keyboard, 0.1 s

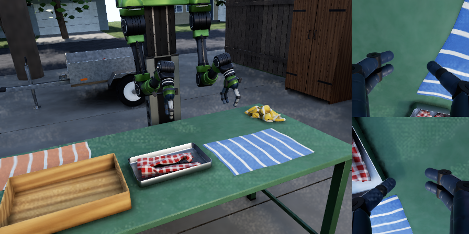R -54 509 1257, 0 100 -1, -18 1 98, 45, tips 0 -32 146, 12 31 147, -12 30 147. L 280 510 1393, 0 100 0, 56 0 -83, 52, tips 0 35 146, 12 -34 147, -12 -34 147. Base. Camera 673, -2 39 92, 100 5 0

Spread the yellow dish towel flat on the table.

B 0 1 0.0
